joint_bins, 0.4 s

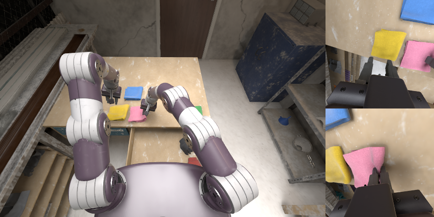R joints -26 77 4 56 30 37 5, 536 122 849, 1 34 -94, -3 -94 -34, 9. L joints 7 56 -16 101 154 -36 -166, 530 302 989, 6 26 -96, 1 -97 -26, 35. Torso joints 785. Base. Head 0 55. Camera 16 2 1650, 57 0 -82, 0 -100 0

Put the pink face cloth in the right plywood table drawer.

133 106 137 143 161 128 97 13 128 128 128 128 128 128 128 94 128 128 128 128 128 128
